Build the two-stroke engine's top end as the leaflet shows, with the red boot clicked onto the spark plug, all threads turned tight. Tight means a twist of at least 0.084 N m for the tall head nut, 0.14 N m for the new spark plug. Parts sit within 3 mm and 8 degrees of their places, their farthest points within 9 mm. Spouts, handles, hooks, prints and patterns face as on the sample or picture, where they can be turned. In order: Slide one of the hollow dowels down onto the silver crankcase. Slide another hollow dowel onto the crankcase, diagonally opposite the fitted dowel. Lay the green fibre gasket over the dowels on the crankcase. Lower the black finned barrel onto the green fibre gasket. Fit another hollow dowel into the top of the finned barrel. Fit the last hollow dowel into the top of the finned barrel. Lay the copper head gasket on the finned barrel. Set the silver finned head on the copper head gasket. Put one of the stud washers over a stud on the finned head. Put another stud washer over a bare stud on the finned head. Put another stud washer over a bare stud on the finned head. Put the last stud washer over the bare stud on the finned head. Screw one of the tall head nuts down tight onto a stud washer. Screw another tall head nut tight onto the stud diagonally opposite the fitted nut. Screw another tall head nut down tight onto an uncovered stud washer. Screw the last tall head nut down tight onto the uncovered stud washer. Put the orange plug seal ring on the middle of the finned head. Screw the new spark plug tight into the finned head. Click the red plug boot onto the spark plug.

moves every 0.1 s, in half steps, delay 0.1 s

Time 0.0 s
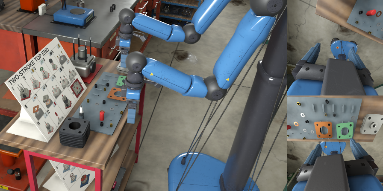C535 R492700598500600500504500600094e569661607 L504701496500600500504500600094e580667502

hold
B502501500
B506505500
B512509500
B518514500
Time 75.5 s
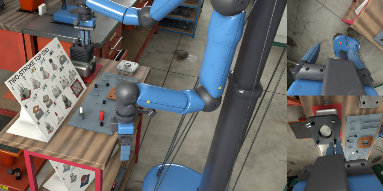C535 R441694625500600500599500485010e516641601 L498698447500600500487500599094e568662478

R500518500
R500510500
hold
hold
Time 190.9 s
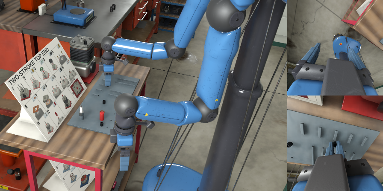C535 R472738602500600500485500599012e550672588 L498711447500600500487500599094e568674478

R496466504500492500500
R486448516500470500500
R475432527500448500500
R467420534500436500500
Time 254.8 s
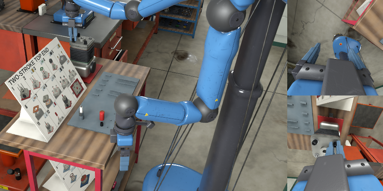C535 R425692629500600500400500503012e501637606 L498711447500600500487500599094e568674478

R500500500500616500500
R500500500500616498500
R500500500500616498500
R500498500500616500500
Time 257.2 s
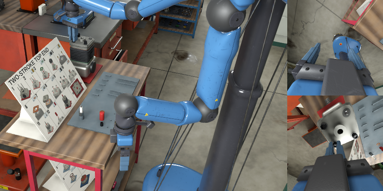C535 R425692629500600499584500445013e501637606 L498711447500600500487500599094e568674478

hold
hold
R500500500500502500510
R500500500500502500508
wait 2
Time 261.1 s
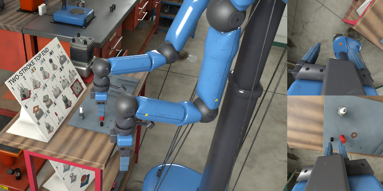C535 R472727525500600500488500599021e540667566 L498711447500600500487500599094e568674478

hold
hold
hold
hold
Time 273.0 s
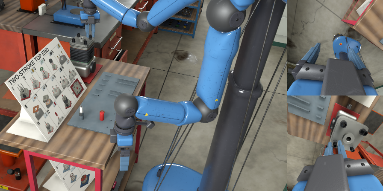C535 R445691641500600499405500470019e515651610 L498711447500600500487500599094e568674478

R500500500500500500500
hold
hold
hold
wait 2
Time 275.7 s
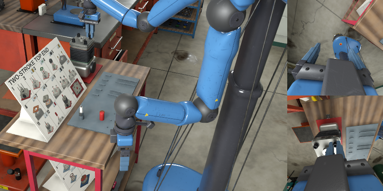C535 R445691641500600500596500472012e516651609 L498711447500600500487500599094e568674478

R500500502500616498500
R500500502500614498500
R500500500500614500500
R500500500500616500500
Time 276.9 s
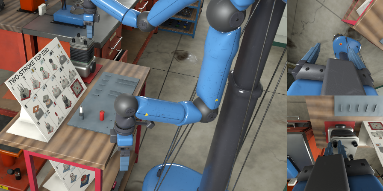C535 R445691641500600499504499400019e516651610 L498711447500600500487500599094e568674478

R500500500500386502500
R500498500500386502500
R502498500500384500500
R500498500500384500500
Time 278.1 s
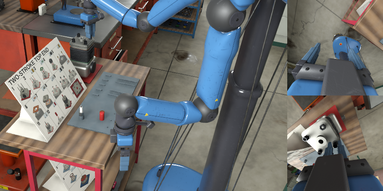C535 R445691641500600499547501588019e516651609 L498711447500600500487500599094e568674478

R500500500500386500500
R500500500500384500500
R500500500500384502500
R500498500500386502500
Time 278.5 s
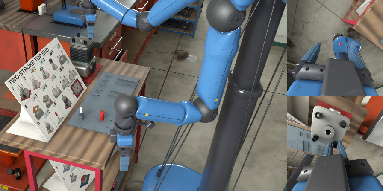C535 R445691641500600499462501593019e515651610 L498711447500600500487500599094e568674478

R502500500502386500500
R500500500502384500500
R500500500500384500500
R500498500500386500500
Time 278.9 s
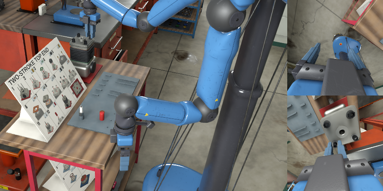C535 R445691641500600500405500531019e516651609 L498711447500600500487500599094e568674478

R500498500500394500481
R500500500500434500500
R500500500500476500500
hold
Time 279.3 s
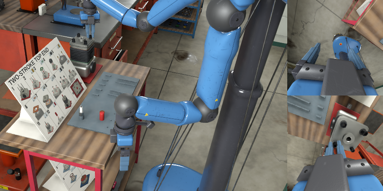C535 R445691641500600500405500470013e515651609 L498711447500600500487500599094e568674478

hold
hold
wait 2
R500500500500550502500
R500500500500598502500
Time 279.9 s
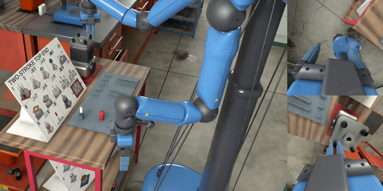C535 R445691641500600500403500474012e515651609 L498711447500600500487500599094e568674478

R500500500500614500500
R500500500500614500500
R500500500500614500500
R500500500498614500500
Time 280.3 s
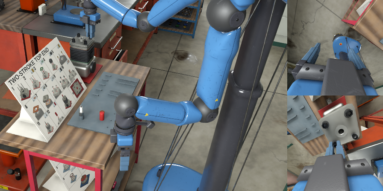C535 R445691641500600500417500556012e516651609 L498711447500600500487500599094e568674478

R500500500500614500500
R498500500500616500500
R498500500500614500500
R498500500500614500500
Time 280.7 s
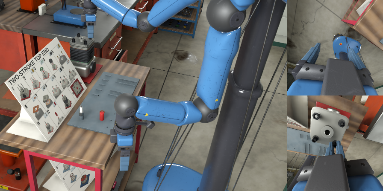C535 R445692641500600500490500599012e516651609 L498711447500600500487500599094e568674478

R498500500498616500500
R498500500498616500500
R498500500500614500500
R498500500500614500500
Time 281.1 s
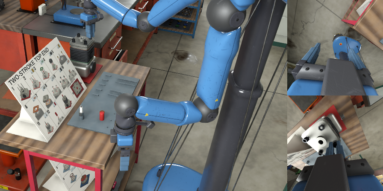C535 R445692641500600500570500572012e516651609 L498711447500600500487500599094e568674478

R500500502500616500500
R500500502500616500500
R500500502500614500500
R500500502500614500500
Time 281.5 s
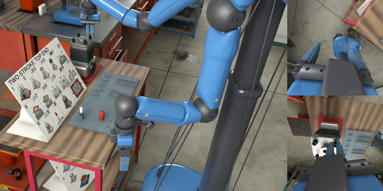C535 R445692641500600500600500493012e516651609 L498711447500600500487500599094e568674478

R500500502500614498500
R500500500498616498500
R500500500500616500500
R500500500500614500500
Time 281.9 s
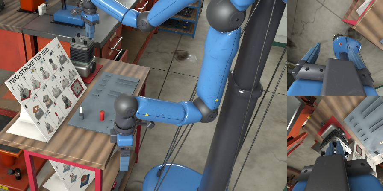C535 R445692641500600499559500419012e516651609 L498711447500600500487500599094e568674478

R500500502500614500500
R500500500500606500510
R502500500500566500507
R502498500500524500500
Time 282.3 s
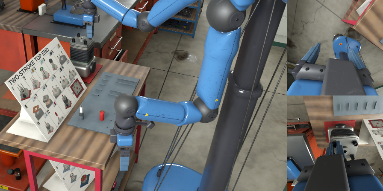C535 R445692641500600500483500401012e516651609 L498711447500600500487500599094e568674478

R500498500
R500500500500492500500
R500500500500450500500
R500500500500408500500
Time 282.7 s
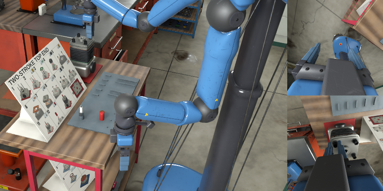C535 R445692641500600500486500401019e516651609 L498711447500600500487500599094e568674478

R500498500500388500500
R500498500500386500500
R500500500500386500500
R500500500500386500500
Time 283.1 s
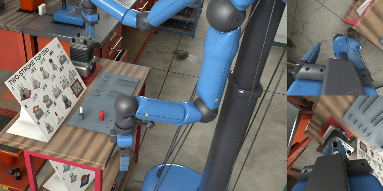C535 R445692641500600500563500423019e516651609 L498711447500600500487500599094e568674478

R500500500500384502500
R502498500500384502500
R502500500500386500500
R500500500500386500500
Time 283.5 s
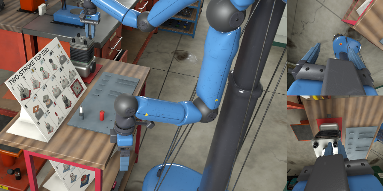C535 R445692641500600500600500499019e516651609 L498711447500600500487500599094e568674478

R500500500500384500500
R500498500500386500500
R500498500500386500500
R500500500500384500500
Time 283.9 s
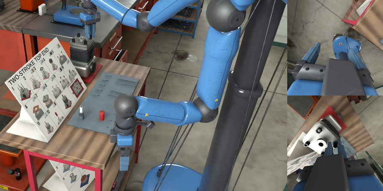C535 R445692641500600499565500576019e516651609 L498711447500600500487500599094e568674478

R502500500500384500500
R500500500500386502500
R500500500500386502500
R500498500500384500500
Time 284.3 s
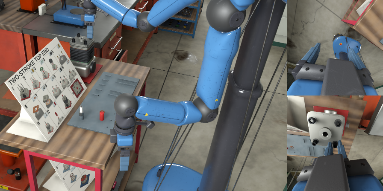C535 R444692641500600499484501599019e516651609 L498711447500600500487500599094e568674478

R502498500500384500500
R500500500500386500500
R500500500500386500500
R500498500500386502500
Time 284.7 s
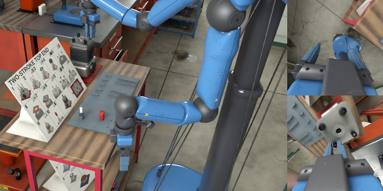C535 R445692641500600499414501551019e516651610 L498711447500600500487500599094e568674478

R500500500500386502500
R500500500500392502481
R500498500500434500500
R502500500500478500500
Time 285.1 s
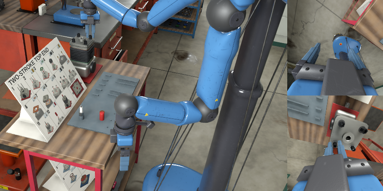C535 R444692641500600499404500473019e516651610 L498711447500600500487500599094e568674478

hold
hold
hold
hold
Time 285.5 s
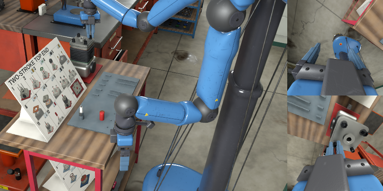C535 R445692641500600499405500470012e516651610 L498711447500600500487500599094e568674478

hold
R500500500500548500500
R500500500500596500500
R500500500500612498500
R500500500500614498500
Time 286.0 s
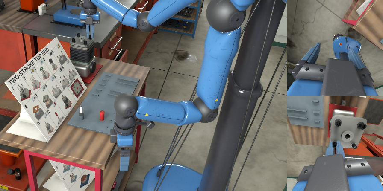C535 R445692641500600499400500505012e516651610 L498711447500600500487500599094e568674478

R500500500500616498500
R500500500500616500500
R500500500500614500500
R500500500500614498500
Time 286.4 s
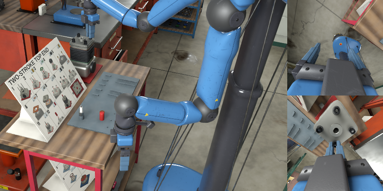C535 R445692641500600499440500580012e516651609 L498711447500600500487500599094e568674478

R500500500500614498500
R500500500500614500500
R500500500500616500500
R500500500500616500500
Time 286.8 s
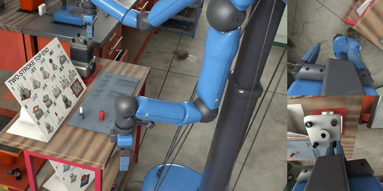C535 R445692641500600500522500598012e516651609 L498711447500600500487500599094e568674478

R500500500500614500500
R500500500500614500500
R500500500500616498500
R500500500500616498500
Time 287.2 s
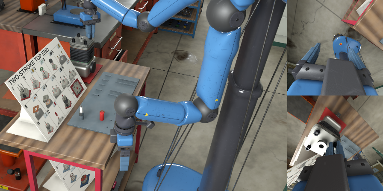C535 R445692641500600500589500546012e516651609 L498711447500600500487500599094e568674478

R500500500500614500500
R500500502500614500500
R500500502500614500500
R500500502500614500500
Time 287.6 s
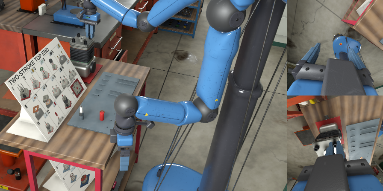C535 R445692641500600500592500461012e516651609 L498711447500600500487500599094e568674478

R500500500500616500500
R500500500500616500500
R500500500500614500500
R500500500500606500510
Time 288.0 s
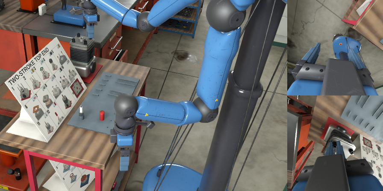C535 R445692641500600500530500405012e516651609 L498711447500600500487500599094e568674478

R500500500500568500507
hold
hold
R500498500500492500500
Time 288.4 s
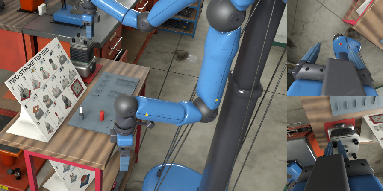C535 R445692641500600500479500402022e516651609 L498711447500600500487500599094e568674478

R502498500500452500500
R502498500500408500500
R500500500500388500500
R500500500500386500500
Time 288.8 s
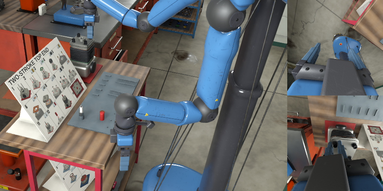C535 R445692641500600500514500401019e516651609 L498711447500600500487500599094e568674478

R500500500500386500500
R500500500500384500500
R500500500500384500500
R500498500500386500500
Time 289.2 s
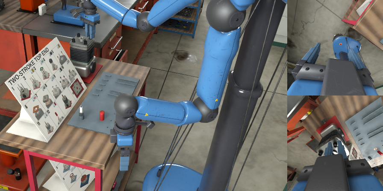C535 R445692641500600500585500448019e516651609 L498711447500600500487500599094e568674478

R500498500500386500500
R500500500500386500500
R502500500500384500500
R502500500500386500500
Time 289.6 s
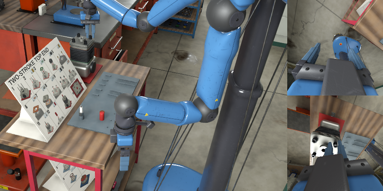C535 R444692641500600500595500531019e516651609 L498711447500600500487500599094e568674478

R500500500500386500500
R500500500500384500500
R500498500500384500500
R500498500500386500500
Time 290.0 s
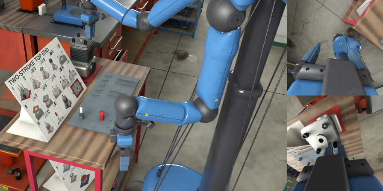C535 R445692641500600500537500593019e516651609 L498711447500600500487500599094e568674478

R500498500500386500500
R500500500500386500500
R500500500500386500500
R502500500500384500500
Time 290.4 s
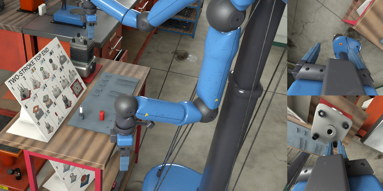C535 R445692641500600500453500588019e516651609 L498711447500600500487500599094e568674478

R502500500500384500500
R500500500500386500500
R500498500500386500500
R500498500500392502481
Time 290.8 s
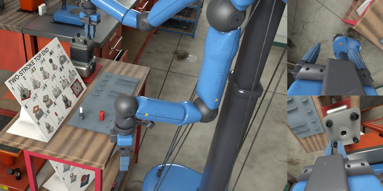C535 R445692641500600500402500520019e516651609 L498711447500600500487500599094e568674478

R500500500498432502500
hold
hold
hold
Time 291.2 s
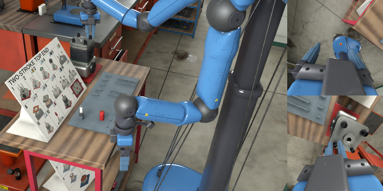C535 R445692641499600499405499469014e516651610 L498711447500600500487500599094e568674478

R500498500502500500500
hold
hold
R500498500500544500500
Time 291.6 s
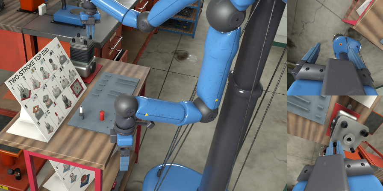C535 R445692641500600500405500469012e516651609 L498711447500600500487500599094e568674478

R500500500500590500500
R500500500500604500500
R500500500500604500500
R500500500500604500500
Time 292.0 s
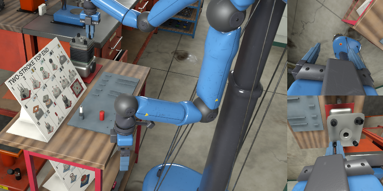C535 R445692641500600500402500522012e516651609 L498711447500600500487500599094e568674478

R500498500498604500500
R500498500498606500500
R500500500500606498500
R500500500500606498500
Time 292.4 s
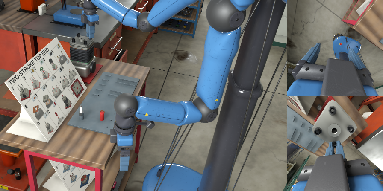C535 R445692641499600500447500585012e516651609 L498711447500600500487500599094e568674478

R500500500500606500500
R500500500500604500500
R500500500500604500500
R500500500500604500500
